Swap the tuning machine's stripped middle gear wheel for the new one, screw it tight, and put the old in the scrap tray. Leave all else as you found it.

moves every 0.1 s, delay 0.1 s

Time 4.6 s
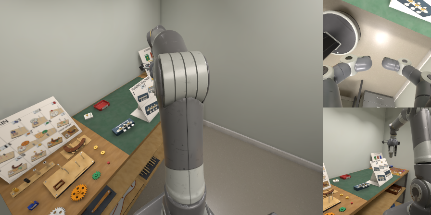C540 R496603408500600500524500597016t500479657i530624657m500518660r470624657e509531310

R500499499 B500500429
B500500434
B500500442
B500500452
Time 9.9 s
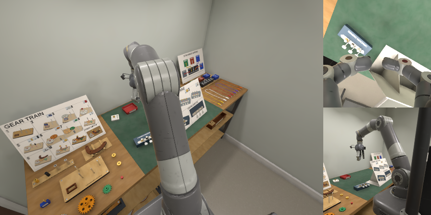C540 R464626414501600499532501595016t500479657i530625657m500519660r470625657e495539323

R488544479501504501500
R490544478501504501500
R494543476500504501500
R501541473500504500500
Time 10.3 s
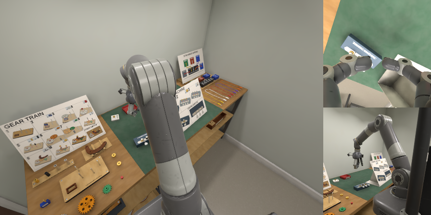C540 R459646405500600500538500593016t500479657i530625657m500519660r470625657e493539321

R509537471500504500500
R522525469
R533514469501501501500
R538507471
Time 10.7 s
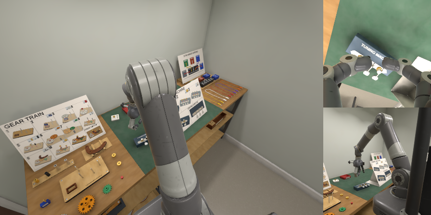C540 R466661392500600500542500591016t500479657i530625657m500519660r470625657e497534315

R535506475
R523513484499500499500
R512518493
R504513498
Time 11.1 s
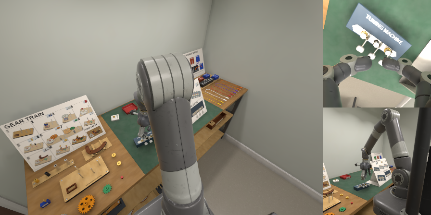C540 R478665383500600500542500591016t500479657i530625657m500519660r470625657e500532312

hold
hold
hold
R495511502
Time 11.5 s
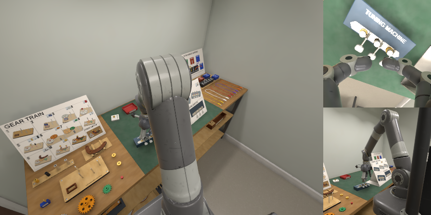C540 R479667383500600500542500591016t500479657i530625657m500519660r470625657e500532312

R491521503
R490523504500499500500
R491519503t500504500m500496500
R495510501m500495500
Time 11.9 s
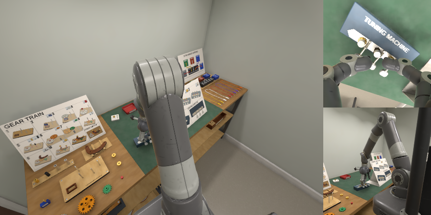C540 R475676384501600499542500591016t500479657i530625657m500518660r470625657e496537319

Rt500504500
R500500499500501501500t500501499i500499501m500497498r500499501
R500500499500498501500t500504497i500494505m500490494r500494505
R500500500500478500500t500507495i500493506m500486491r500493506
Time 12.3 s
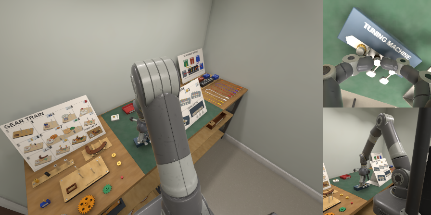C540 R474677384500600500542500591009t500483657i530624657m500515660r470624657e496537319

R500500499500457500500t500508496i500492506m500485491r500492506
R500500499500448500500t500508496i500492506m500485491r500492506
R501500499500446500500t500510495i500492506m500482490r500492506
R501501500500446500500t500510495i500492505m500483491r500492505
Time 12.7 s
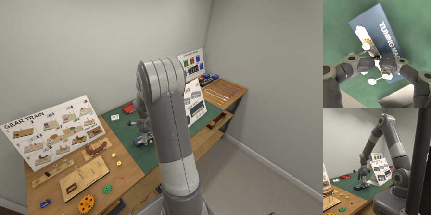C540 R474677384500600500478500598006t500484656i530614665m500513659r470614665e501537321

R501501500500447500500t500509496i500492505m500485492r500492505
R502501501500447500500t500508496i500492505m500487493r500492505
R501502501500447500500t500506497i500495503m500490495r500495503
R501502502500452500500t500502499i500501499m500497499r500501499
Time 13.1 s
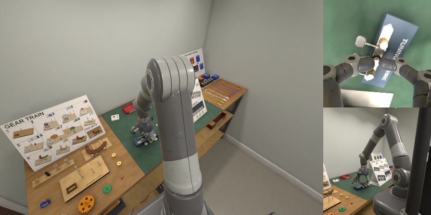C540 R474677384500600500413500550006t500484656i530605671m500513659r470605671e506537323

R501502502500464500500t500499500i500505497m500501500r500505497
R500502502500499500500t500498500m500502500
R500502502500534500500t500496500m500504500
R500501501500550500500
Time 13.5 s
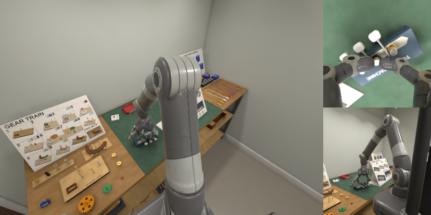C540 R474677384500600500404500527008t500483656i530608669m500514659r470608669e506537323

R500500500500554500500
R500499500500554500500t500499501i500505496m500502501r500505496
R500500501500553500500t500499501i500510493r500510493
R500500500500553500500i500512491m500502501r500512491
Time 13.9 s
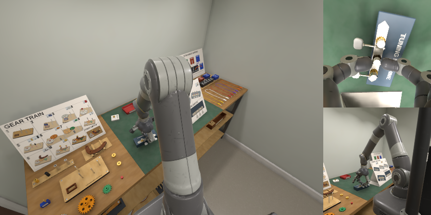C540 R474677384500600500454500589014t500479657i530611667m500517659r470611667e501537321

R500500500500552500500t500505501i500511491m500497501r500511491
R500500500500547500500t500503500i500506495m500497499r500506495e492500497
R500500500500540500500t500508497i500498502m500488494r500498502
R500500500500525500500t500501500i500502499m500497499r500502499
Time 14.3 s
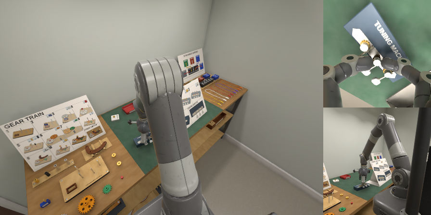C540 R474677384500600500529500596010t500482657i530623658m500516659r470623658e497537320

R500500499500505500500t500506497i500497503m500489495r500497503
R500500499500478500500t500512493i500493506m500481489r500493506
R500500499500456500500t500513492m500478486
R500500499500447500500t500512493i500492506m500479488r500492506
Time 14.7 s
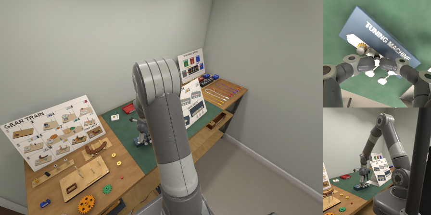C540 R474677384500600500520500598006t500484657i530618663m500514659r470618663e498537320

R500500499500446500500t500511495i500492505m500481490r500493505
R500500500500447500500t500509495i500493505m500484491r500493505
R500501500500447500500t500508496i500492505m500486493r500492505
R500501500500447500500t500506497i500492505m500489494
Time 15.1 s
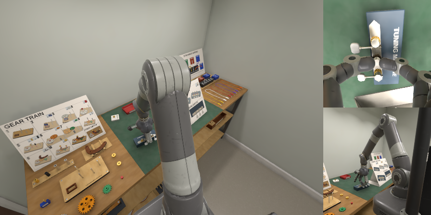C540 R474677384500600500440500580006t500484657i530609669m500513659r470610669e504537322

R500501500500448500500t500504498i500496502m500492496r500497502
R500501501499452500500t500501499i500503498m500497499r500503499
R500501501499464500500t500499500i500506497m500501500r500504498
R500501501500499500500t500498500m500502500
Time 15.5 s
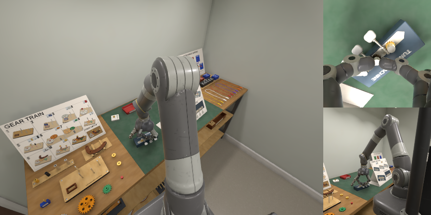C540 R474677384500600500401500517007t500483657i530606671m500513659r470608670e508537324

R500501501500534500500t500497500m500504500r500501499
R499501501500551500500t500496500
R499500501500554500500i500501499m500503500r500502499
R500499500500554500500r500503498
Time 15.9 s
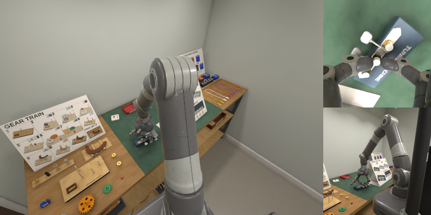C540 R474677384500600500422500563013t500480657i530610669m500517659r470606671e504537323

R500500499500554500500i500505496r500505496
R500500500501553500500t500500501r500507495
R500500500501552500500t500504501i500517486m500497501r500515488
R500500500500547500500t500505501m500496501r500513489
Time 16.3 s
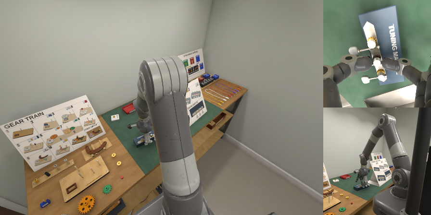C540 R474677384500600500495500600016t500479657i530609669m500518659r470614666e498537320

R500500500500539500500m500496500
R500500500500524500500t500504498i500507494m500494497r500503497
R500500499500505500500t500508495i500502498m500486492r500499500
R500500500500479500500t500511492i500497502m500480487r500496503
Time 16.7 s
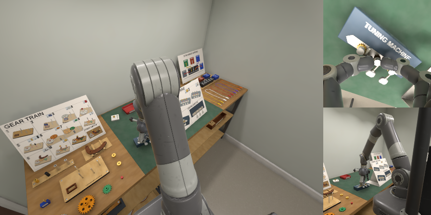C540 R474677384500600500542500591008t500484657i530619662m500515660r470620661e495537319

R500500500500457500500t500509494i500494504m500482489r500494505
R500500500500448500500t500510495i500495504m500483490r500495503
R500500500500446500500t500509496i500498501m500485492r500497502e517500506
R500500500500446500500t500507496i500499500m500487493r500497502
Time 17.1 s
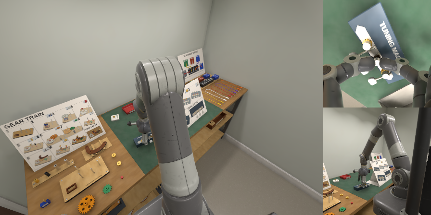C540 R474677384500600500478500598006t500485657i530609670m500514659r470610668e501537321

R500500500500447500500t500506497m500488494r500493504
R500500501500447500500m500490495r500495503
R500500501500448500500t500504498i500504497m500493496r500498501
R500500501500453500500t500501499i500503498m500498499r500503498
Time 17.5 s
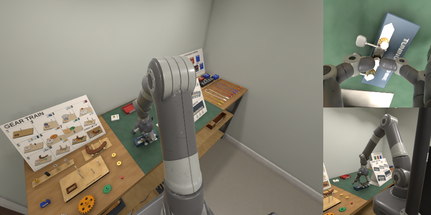C540 R474677384500600500413500550006t500484657i530602674m500514659r470605672e507537323

R500500501499460500500t500499500i500502499m500501500r500504498
R500500501499477500500t500498500m500502500
R500500501500493500500t500497500i500503498m500503500
Rt500497500m500503500
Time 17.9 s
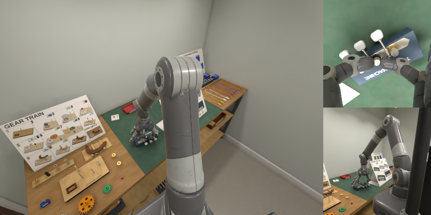C540 R474677384500600500400500503010t500482657i530603674m500516660r470610669e509537324

Rt500497500i500504498r500502499
R500501500500504500500i500509495r500504497
R500500500500522500500i500512492m500501500r500509493
R499500500500541500500t500499501i500514489r500510492
